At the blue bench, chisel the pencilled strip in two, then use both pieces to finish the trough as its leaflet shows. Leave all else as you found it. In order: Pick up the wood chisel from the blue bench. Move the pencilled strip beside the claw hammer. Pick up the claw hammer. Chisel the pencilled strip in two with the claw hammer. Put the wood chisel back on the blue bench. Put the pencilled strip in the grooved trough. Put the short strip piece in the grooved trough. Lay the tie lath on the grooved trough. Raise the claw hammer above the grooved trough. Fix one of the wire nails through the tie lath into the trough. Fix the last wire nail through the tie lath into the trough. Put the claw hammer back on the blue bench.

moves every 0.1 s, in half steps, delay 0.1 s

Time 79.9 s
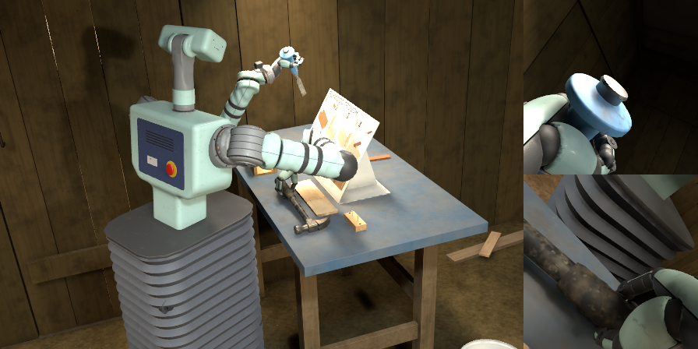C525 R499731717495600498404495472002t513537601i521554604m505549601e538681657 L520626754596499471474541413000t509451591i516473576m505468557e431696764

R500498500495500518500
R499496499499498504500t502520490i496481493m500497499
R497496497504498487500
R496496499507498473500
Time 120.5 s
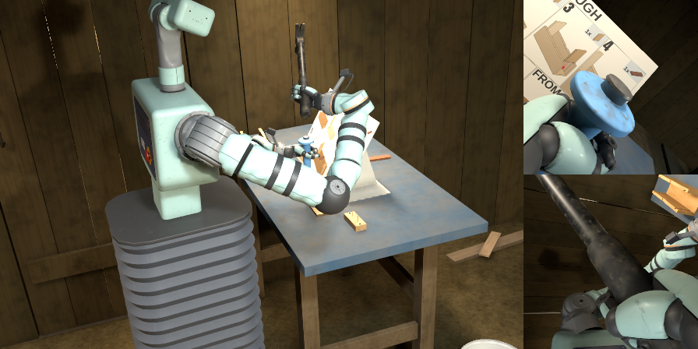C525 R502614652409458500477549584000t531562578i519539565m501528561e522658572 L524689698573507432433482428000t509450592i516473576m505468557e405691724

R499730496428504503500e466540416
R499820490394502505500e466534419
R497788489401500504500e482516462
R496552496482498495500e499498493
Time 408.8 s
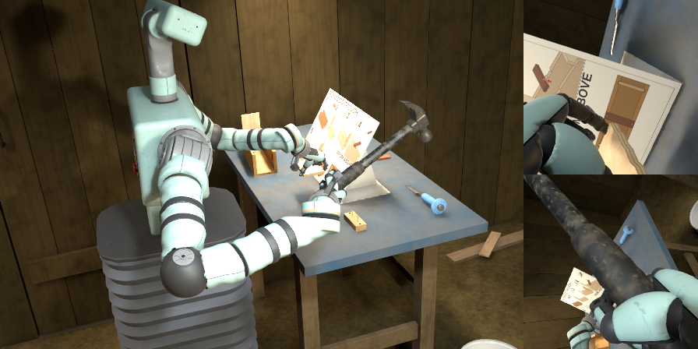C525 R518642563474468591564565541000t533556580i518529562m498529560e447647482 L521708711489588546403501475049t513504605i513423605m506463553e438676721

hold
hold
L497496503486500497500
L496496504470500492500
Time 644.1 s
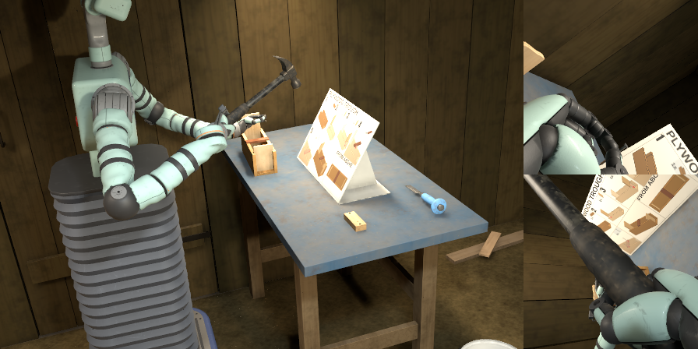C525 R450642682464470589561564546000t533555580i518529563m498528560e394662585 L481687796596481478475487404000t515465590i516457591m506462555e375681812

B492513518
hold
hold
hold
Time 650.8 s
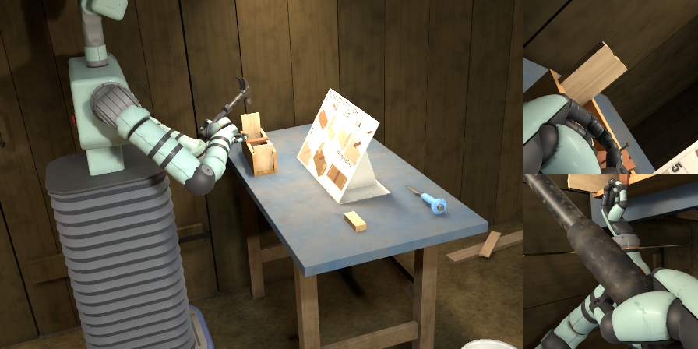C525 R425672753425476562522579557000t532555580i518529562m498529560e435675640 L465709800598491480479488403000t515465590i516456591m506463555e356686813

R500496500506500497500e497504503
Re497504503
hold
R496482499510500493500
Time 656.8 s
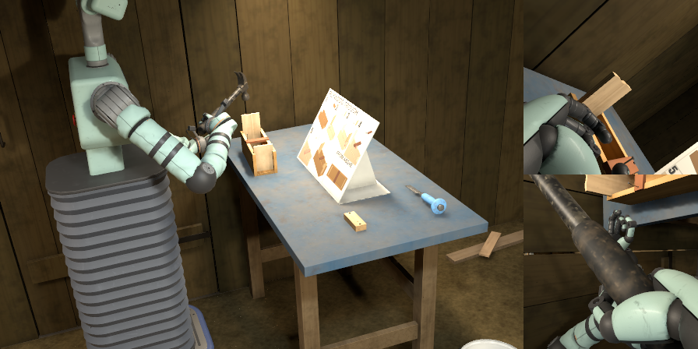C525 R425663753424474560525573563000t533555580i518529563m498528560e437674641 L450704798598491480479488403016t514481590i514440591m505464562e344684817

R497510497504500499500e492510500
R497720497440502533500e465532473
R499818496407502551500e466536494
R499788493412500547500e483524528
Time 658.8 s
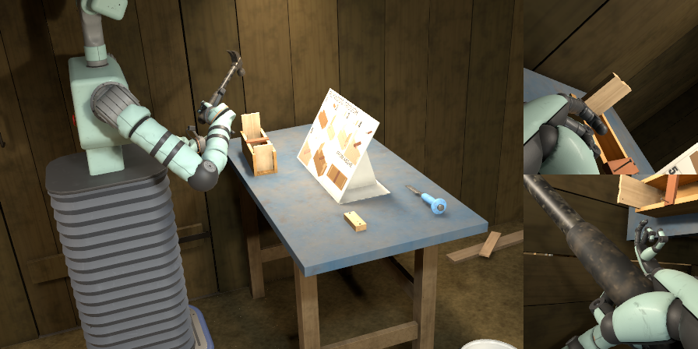C525 R424652753422473556530563572000t533555580i518529562m498529559e438672642 L450704798598491480479488403034t513493592i513429593m505464562e344684817

R501572499484502510500e480518488
R499742499432502539500e464532468
R494816494406502552500e468532492
R496782493414500544500e484522527
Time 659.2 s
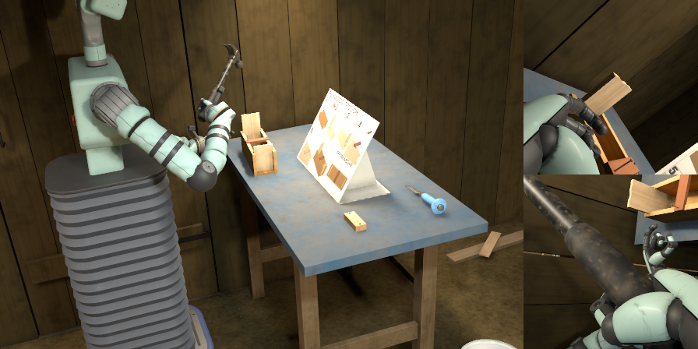C525 R425665753424474559525572564000t532555580i518529562m498529559e436675641 L450705798598491480479488403034t513493592i513429593m505464562e344684817

R496552496484500501500e501500507
R496318499554500464500e514480478
R499230501579500452500e524472490
R497236500583500450500e525478517
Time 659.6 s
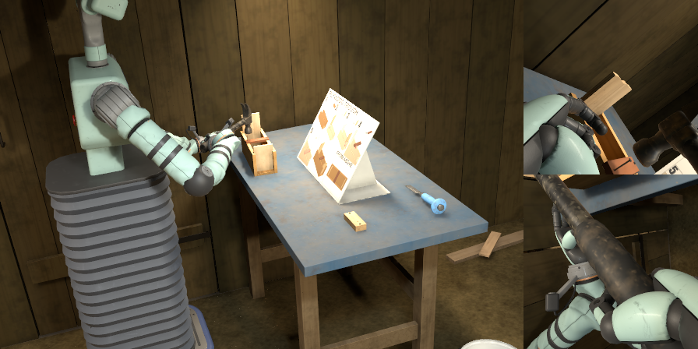C525 R425681753426477564516585550000t534555580i518530563m499528561e435676641 L450705798598491480479488403034t513493592i513429593m505464562e344684817

R494302497568498461500e519488531
R497388497541498479500e510496524
R500568497484500510500e482516487
R499740499432502539500e464532468
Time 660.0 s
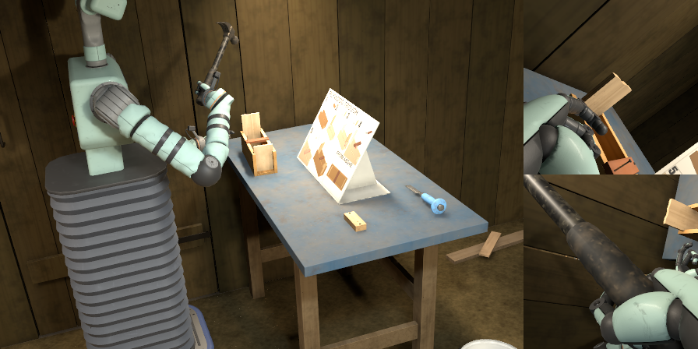C525 R424639753419472552534550580000t532555580i518529562m498529560e440671645 L450704798598491480479488403034t513493592i513429593m505464562e344684817

R496818496407502551500e468534492
R494782491413500543500e484524527
R494552494483500503500e500500506 L499496499
R497318500554500464500e513480476
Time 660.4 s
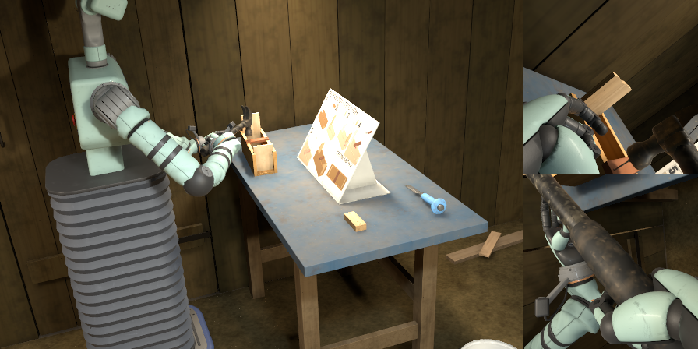C525 R425697753428480566508593536000t532555580i518529562m498529560e434678644 L450704798598491480479488403034t513493592i513429593m505464562e344684817

R497228500579500452500e524472490
R496238499583500450500e525478517
R494304497567498463500e518488530
R499390499538498479500e508496526
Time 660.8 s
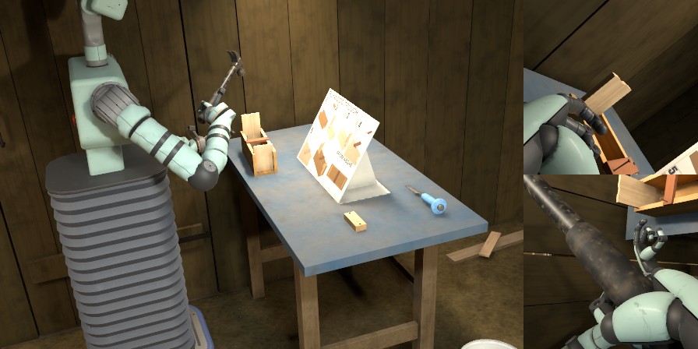C525 R424652753422474556530563571000t533555580i518529562m498529560e439672642 L450704798598490480479488403034t513493592i513429593m505464562e344684817

R501570499484500510500e482518487
R499742499432502539500e464532468
R497816494407502551500e468534492
R494782491413502543500e484524527
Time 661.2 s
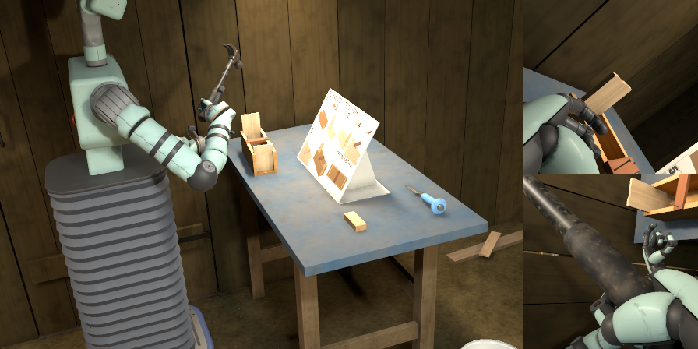C525 R425665753424474559525573564000t532555580i518529562m498529559e436674641 L450705798598491480479488403034t513493592i513429593m505464562e344684817

R494552494483500503500e500502506
R497318500554500464500e514480478
R496230501579500452500e526472489
R496238499583500450500e524478516
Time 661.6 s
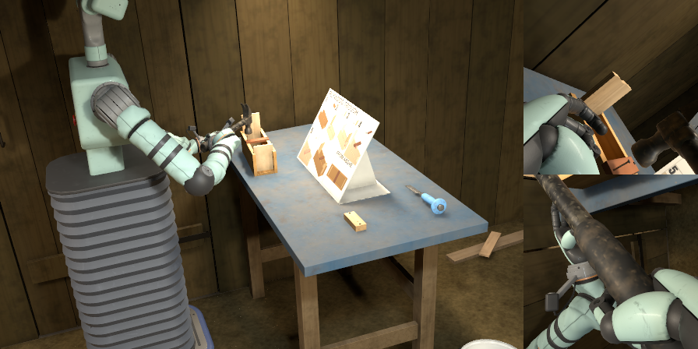C525 R425680753426477564516585549000t534555580i519530563m499528561e435675641 L450705798598491480479488403034t513493592i513429593m505464562e344684817

R496304496567498463500
R499390499541498479500
R500572500484500510500
R499742499430502537500
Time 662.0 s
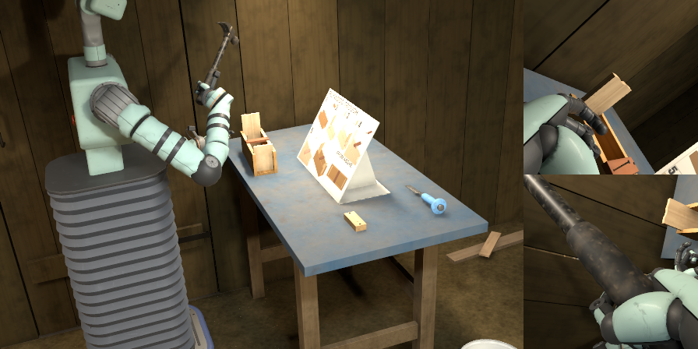C525 R424639753419473552534550579000t532555580i518529562m498529560e440671645 L450704798598490480479488403034t513493592i513429593m505464562e344684817

R497816494406502552500
R496780493414502544500e480528528
R494552494483500503500e494506506
R494336497549500467500
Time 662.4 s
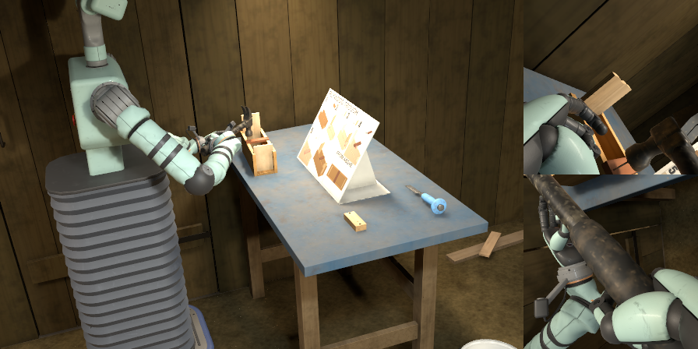C525 R425697753428480567507593535000t532556580i518529562m498529559e434677644 L450704798598491480479488403034t513493592i513429593m505464562e344684817

R496338499547500468500
R497428497524498482500
hold
R500496500506500497500
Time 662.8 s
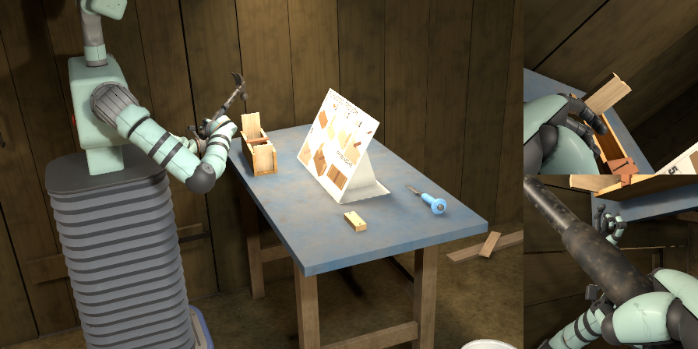C525 R424673753425478562521581555000t532555580i518529562m498529559e436674640 L450704798598490480479488403034t513493592i513429593m505464562e344684817

hold
hold
R496422499530500482500
R497352500551500470500
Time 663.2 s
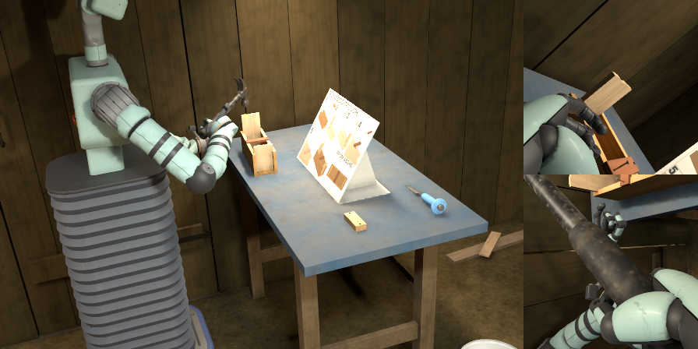C525 R425674753425477562520581555000t533555580i518529562m498529560e436674640 L450705798598491480479488403034t513493592i513429593m505464562e344684817

R497326500561500463500
R496364499553498471500
R497542500496500501500e482520498
R499732499436502534500
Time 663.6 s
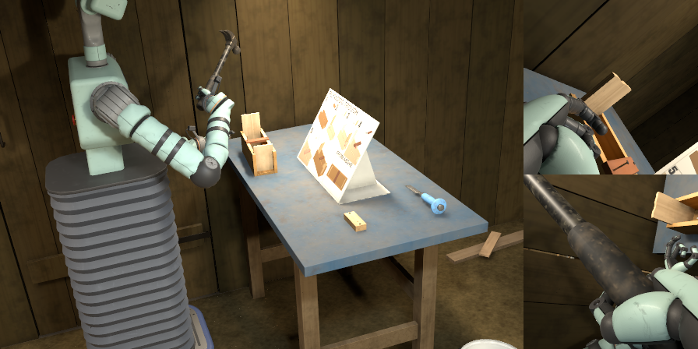C525 R424643753420472553533553578000t533555580i518529562m498529560e440671643 L450704798598491480479488403034t513493592i513429593m505464562e344684817

R497820494406502552500
R496786493413500545500
R496554496483500503500
R496320499553500463500e510484473
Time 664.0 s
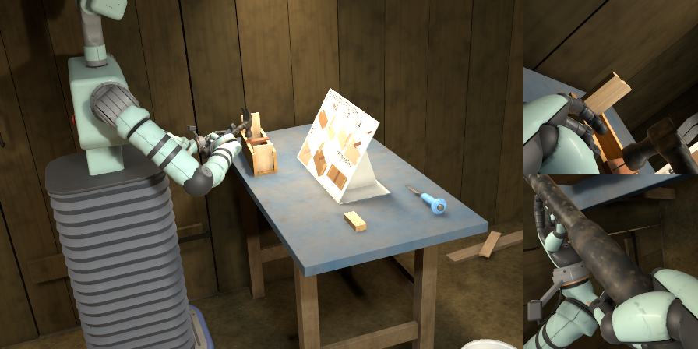C525 R425700753428480567507593535000t532555580i518529562m498529560e433678644 L450704798598491480479488403034t513493592i513429593m505464562e344684817

R494230500579500452500
R496236499584498452500
R496304496567498463500
R499392499541500479500
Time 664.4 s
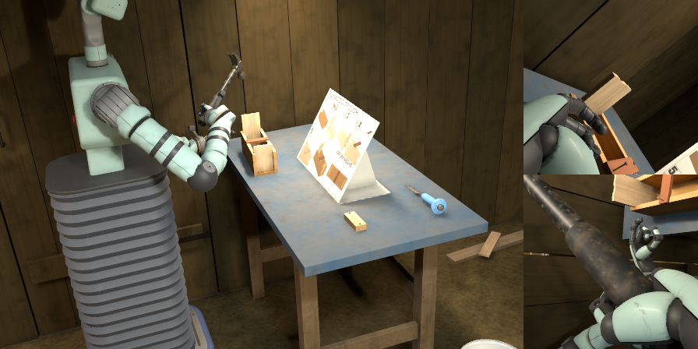C525 R424654753422474556530564571000t533555580i518529562m498529560e438672642 L450704798598490480479488403034t513493592i513429593m505464562e344684817

R500572500484500510500
R499742499432500539500e464532474
R497816494406502552500e465536498
R496782493412502544500e483524531
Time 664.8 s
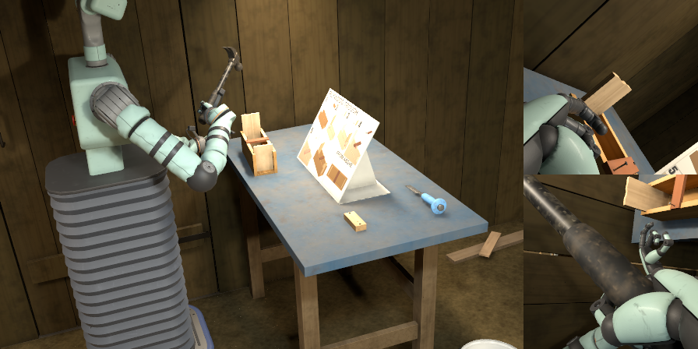C525 R425667753423474559525573564000t532555580i518529562m498529559e436675641 L450704798598491480479488403034t513493592i513429593m505464562e344684817

R494552494483500503500
R496318499554500464500
R497230500579500452500
R497238500583498450500e522482514
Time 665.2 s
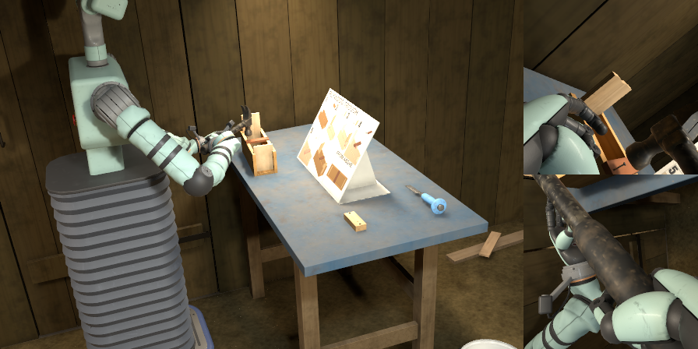C525 R425683753426477564516586549000t534555580i519530563m499528561e435676641 L450705798598491480479488403034t513493592i513429593m505464562e344684817

R494304497568498461500e514496528
R499390499541500479500
R500570500484500510500
R499742499432500539500
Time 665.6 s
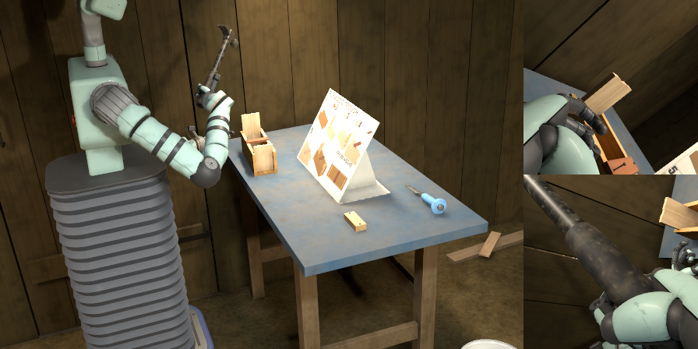C525 R424641753419473553535551579000t532555580i518529562m498529560e440671644 L450704798598490480479488403034t513493592i513429593m505464562e344684817

R497818494406502552500
R496782493413502543500e483526531
R496552496483500503500e496504507
R496316499554500464500e510482473
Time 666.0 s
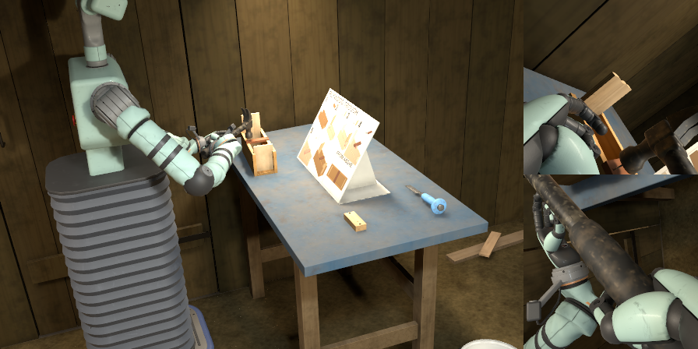C525 R425700753428481567508593535000t532556580i518529562m498529560e433678644 L450704798598491480479488403034t513493592i513429593m505464562e344684817

R496230501579500452500
R497238500583498450500
R496304496567498463500
R499392499541498479500
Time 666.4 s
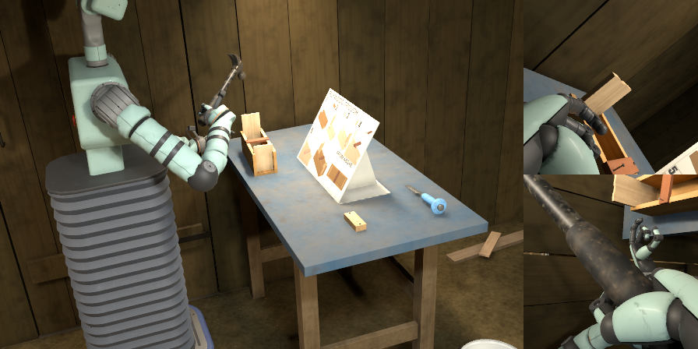C525 R424654753422474557530564571000t533555580i518529563m498529560e438672642 L450704798598490480479488403034t513493592i513429593m505464562e344684817

R500572500486500511500
R499740499432502539500e461534474
R497816494404502551500e465536498
R496784493412502544500
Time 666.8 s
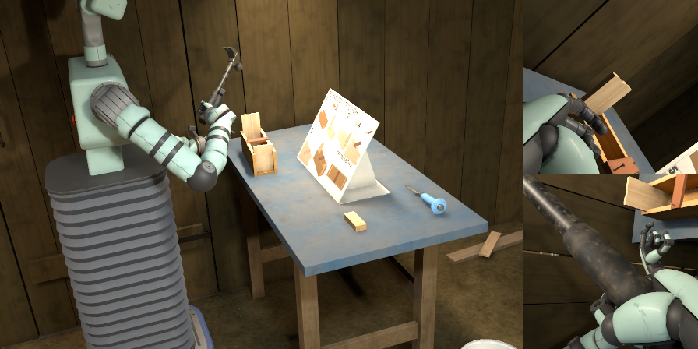C525 R425667753423474559525573564000t532555580i518529562m498529559e436675641 L450704798598491480479488403034t513493592i513429593m505464562e344684817

R494554494483500503500
R497316500556500463500
R497230503580500450500
R497238500583498450500
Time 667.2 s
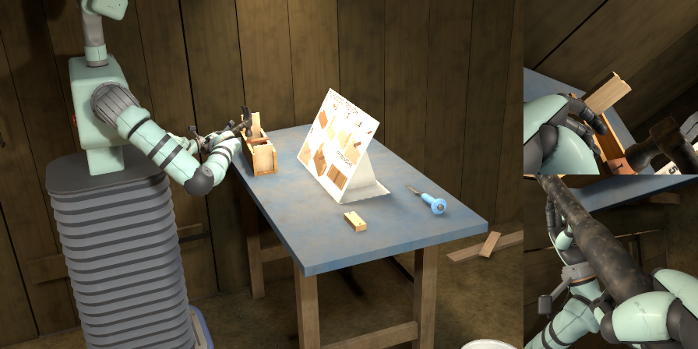C525 R425683753426478564516586549000t534555580i519530563m499528561e435676641 L450705798598491480479488403034t513493592i513429593m505464562e344684817

R493304496567498463500e514494528
R497392497540498481500
R501572499486500511500
R499740499432502539500
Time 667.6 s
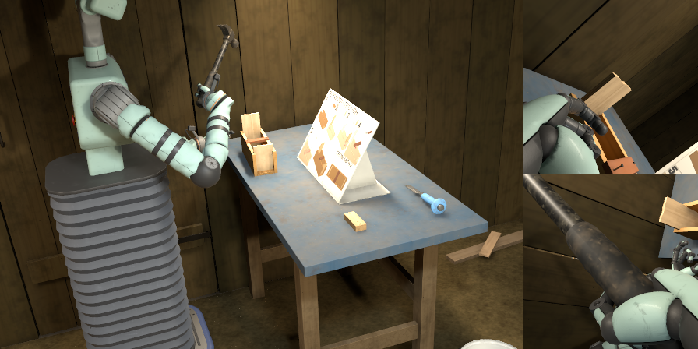C525 R424641753419473552534551579000t532555580i518529562m498529560e440671644 L450704798598491480479488403034t513493592i513429593m505464562e344684817

R496816496404502551500
R496782493413500543500
R496554496483500503500e494506506
R497318500554500464500
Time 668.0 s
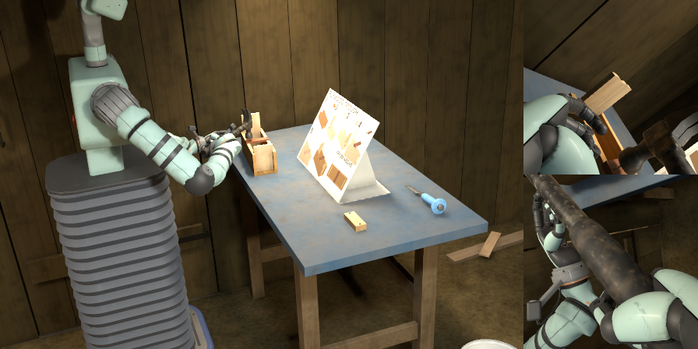C525 R425700753428481567507593535000t532556580i518529562m498530560e434677644 L450704798598491480479488403034t513493592i513429593m505464562e344684817

R497230500579500452500
R496238499583500450500
R494302497567498463500
R499388499541498479500
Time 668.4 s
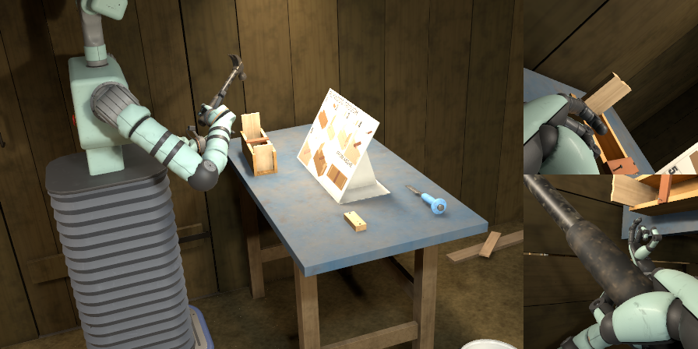C525 R424654753422474557530565570000t533555580i518529562m498529560e439672641 L450704798598491480479488403034t513493592i513429593m505464562e344684817

R500570500484500510500e476524493
R499742499432502539500e459538475
R497816494407502551500e469534497
R494782491413500543500e485524531
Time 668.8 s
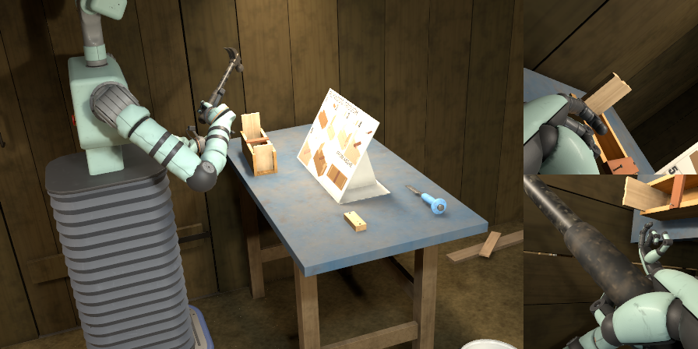C525 R425667753424475559525573563000t532555580i518529562m498529560e436675641 L450704798598491480479488403034t513493592i513429593m505464562e344684817

R494552494483500503500e500500506
R496336499549500467500e510480473
R496338499547498468500e512482480
R494430497e503496494
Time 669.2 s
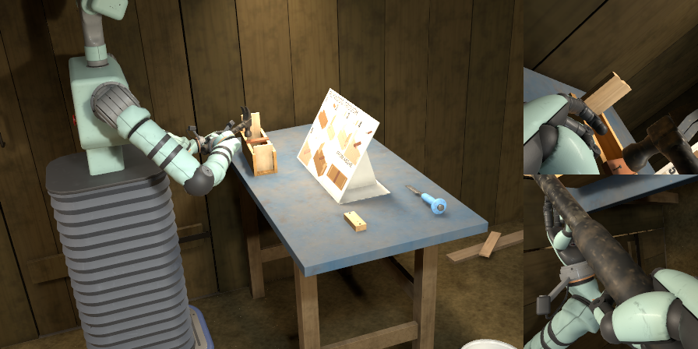C525 R425684753426478564516587547000t534555580i518529563m499528561e435676641 L450705798598491480479488403034t513493592i513429593m505464562e344684817

R497486497509500494500e496504499
Re497504500
hold
R496484499510500493500
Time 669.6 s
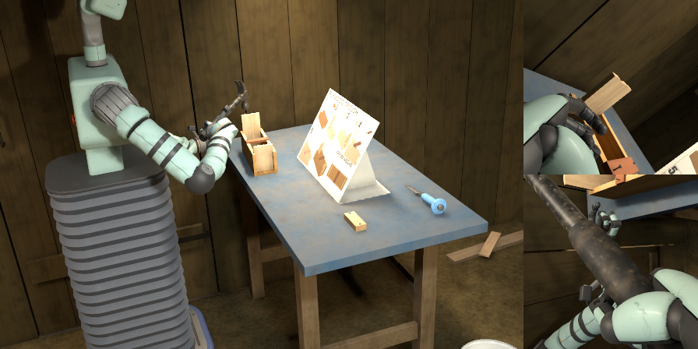C525 R425676753425478562520582554000t533555580i518529562m498529560e435675640 L450704798598491480479488403034t513493592i513429593m505464562e344684817

R493424498530500482500
R494360500551500470500
R496330499561498466500
R494364497551498472500
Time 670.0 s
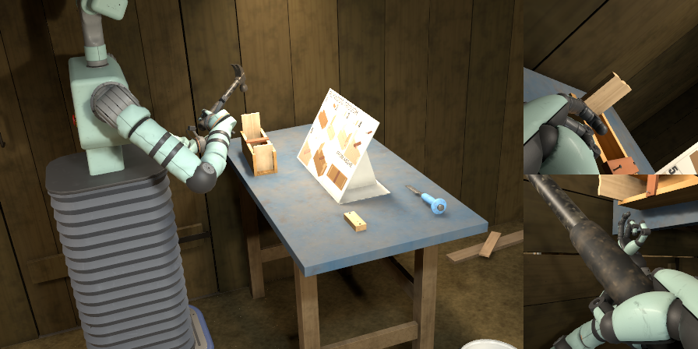C525 R424661753423475559527570566000t533555580i518529563m498528560e437673641 L450704798598491480479488403034t513493592i513429593m505464562e344684817

R496540499496500501500
R499730499436502534500
R500820494407502551500
R497786491412502544500
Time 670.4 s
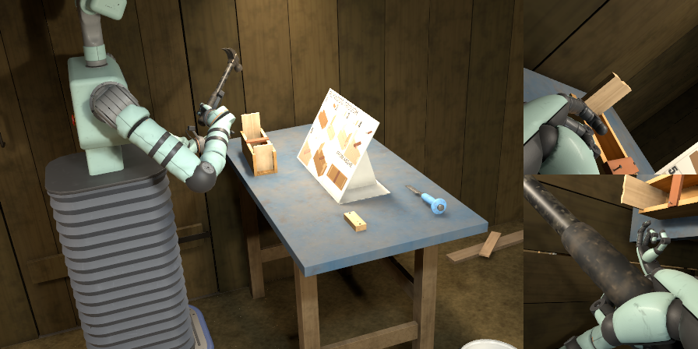C525 R424669753423475559525573563000t532555580i518529562m498529559e435675640 L450704798598491480479488403034t513493592i513429593m505464562e344684817

R496554496483500503500e494506506
R497320500554500464500
R496232501579500452500
R494238500581498452500
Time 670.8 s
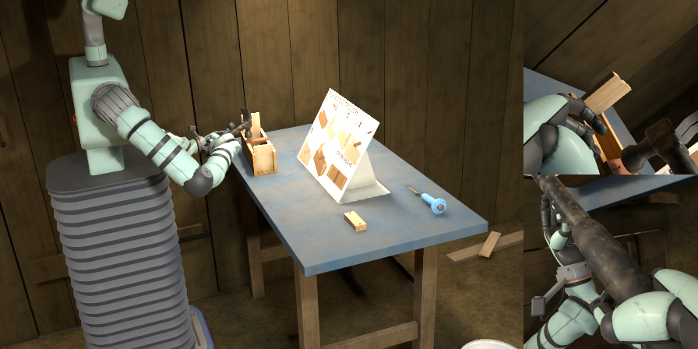C525 R425685753426478564516586549000t534555580i519530563m499528561e434676641 L450705798598491480479488403034t513493592i513429593m505464562e344684817

R494304497567498463500
R497392497541498479500
R500572497486500511500e475526491
R500742497432502539500
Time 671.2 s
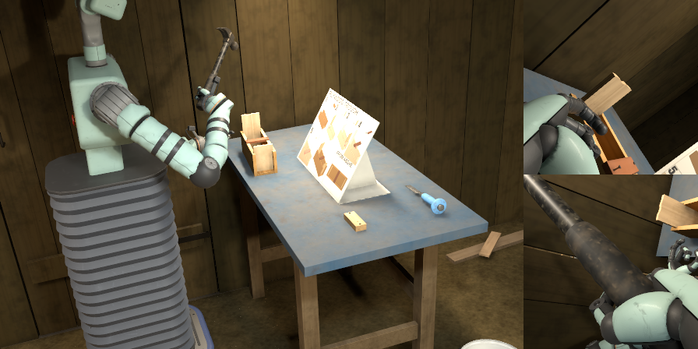C525 R424644753419473552534551579000t532555580i518529562m498529560e439671643 L450704798598491480479488403034t513493592i513429593m505464562e344684817

R497816494404502551500
R496782493412502544500
R494552497483500503500
R496318501554500464500e509484472
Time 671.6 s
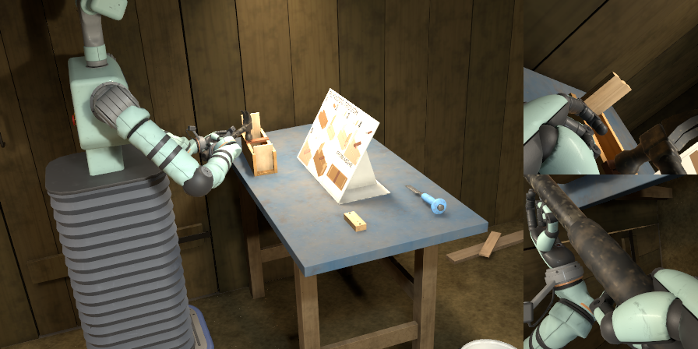C525 R424702753428481567507594534000t532556580i518529562m498530559e433678644 L450704798598491480479488403034t513493592i513429593m505464562e344684817

R499230501580498450500e517478480
R497238500583498450500e520482509
R494304497567498463500e514492523
R497390497540498481500e507500518
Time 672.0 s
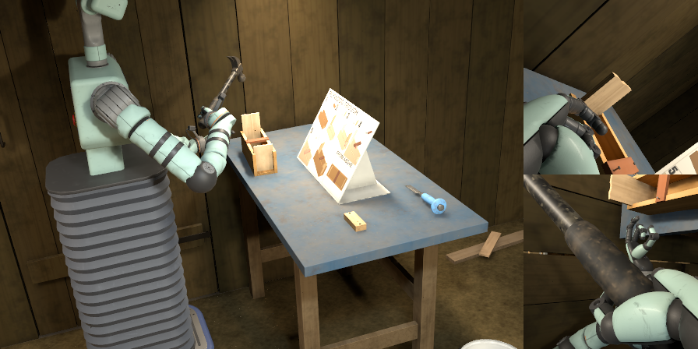C525 R424657753422475557530565570000t533555580i518529562m498529560e437673641 L450704798598491480479488403034t513493592i513429593m505464562e344684817

R501570499486500511500e483516488
R499742499432502539500
R497816494404502551500
R496782493413502543500
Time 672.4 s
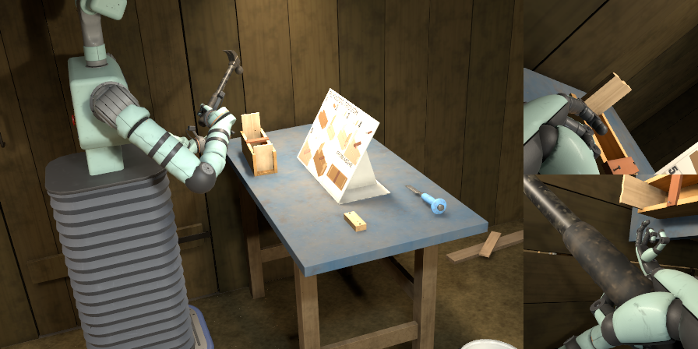C525 R424669753423475559525574563000t532555580i518529562m498529559e435675640 L450704798598491480479488403034t513493592i513429593m505464562e344684817

R496554496483500503500
R497318500554500464500e508486470
R499230501580500450500
R497236500584498452500
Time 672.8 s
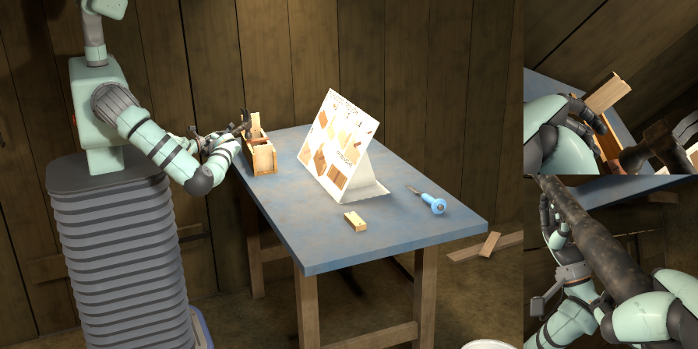C525 R424685753426478564516586548000t534555580i519530563m499528561e434676641 L450705798598491480479488403034t513493592i513429593m505464562e344684817

R493302496567498463500
R497390497540498481500
R501570499484500510500
R499742499432502539500
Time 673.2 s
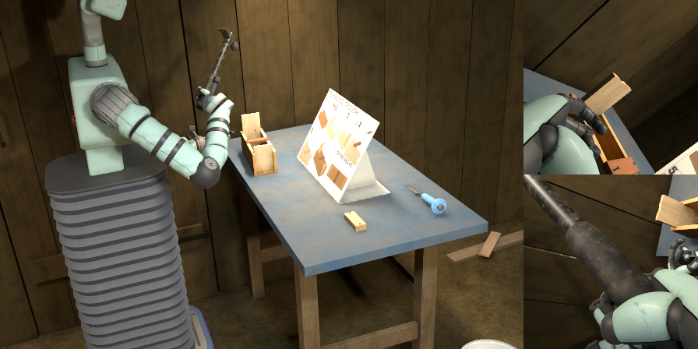C525 R424644753419473552534552579000t532555580i518529562m498529560e439671643 L450704798598490480479488403034t513493592i513429593m505464562e344684817

R497818494407502551500e465536504
R496782493413502543500
R493552496482500501500
R494318500554500464500
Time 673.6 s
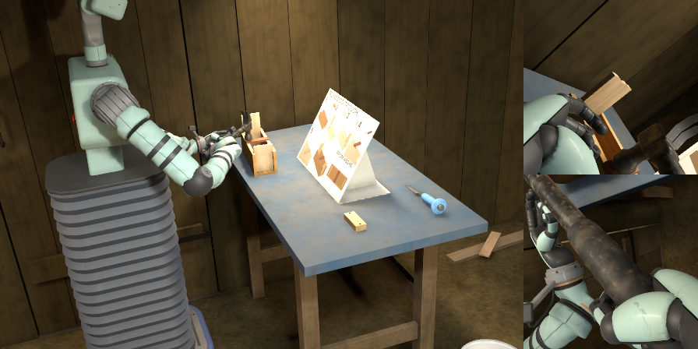C525 R424702753428481567507594534000t532555580i518529562m498529560e433678644 L450704798598491480479488403034t513493592i513429593m505464562e344684817

R499228501581498452500
R499236499584498452500e517484509
R494302497567498463500e510498524
R497392497538500479500e504504521
